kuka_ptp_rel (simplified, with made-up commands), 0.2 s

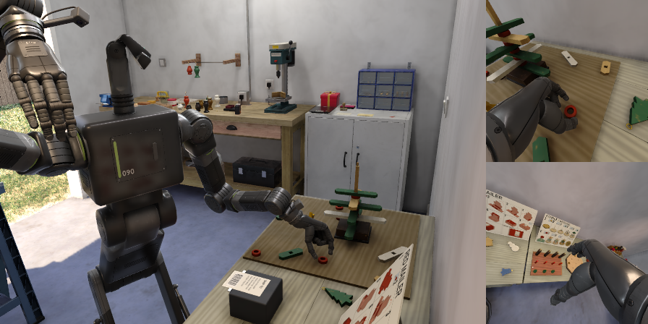R joints 123 45 -66 86 -95 111 -141, 439 -263 603, 0 0 -100, 100 0 0, 96, tips 15 -12 123, 21 106 124, 4 106 125, -13 107 122, -28 104 102. L joints -10 18 16 115 -5 -70 80, 396 445 42, 48 -12 -87, -25 -97 0, 27, tips 16 -18 124, 15 -75 126, 6 -44 74, -10 -40 66, -21 -39 60. Torso joints 356. Base. Camera 1117 -381 739, -77 55 -33, 60 80 -4

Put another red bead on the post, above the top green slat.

L: PTP_REL {A1 -0.22, A2 -0.53, A3 -0.19, A4 -1.46, A5 -0.61, A6 1.79, A7 0.25}
L: GRIP(20.9)
L: SET_thumb({thumb_x 0.0, thumb_y -1.0, thumb_z 0.0})
L: SET_index({index_x 0.1, index_y 2.9, index_z 0.0})
